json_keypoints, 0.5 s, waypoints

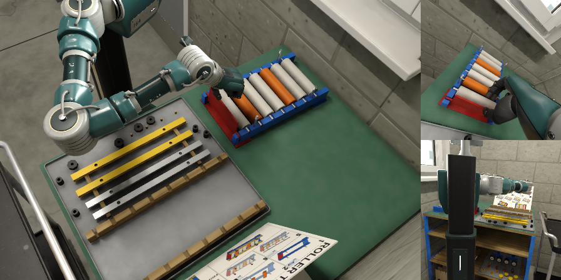R 447 -42 148, -1 3 -100, 52 86 2, 22, tips 15 28 125, 24 65 125, 7 65 125, -10 40 66, -22 40 59. Base. Camera 746 -657 1013, -25 45 -86, 83 55 5
{"arm": {"points": [447.4, -45.7, 268.0, 435.9, -60.5, 147.7, 457.6, -24.5, 148.5], "thumb": [15.1, 28.2, 124.7], "index": [23.8, 65.3, 125.2], "middle": [6.7, 65.3, 125.5], "ring": [-9.8, 40.2, 65.7], "little": [-21.6, 39.8, 59.1]}, "base": [0.0, 0.0, 0.000]}

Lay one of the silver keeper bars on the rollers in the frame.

{"arm": {"points": [447.8, -45.5, 277.5, 436.1, -60.4, 157.1, 457.7, -24.0, 158.0], "index": [23.8, 65.4, 125.1], "middle": [6.7, 65.5, 125.5], "ring": [-9.8, 40.0, 66.0], "little": [-20.6, 38.7, 59.8]}, "base": [-0.1, -0.2, 0.000]}
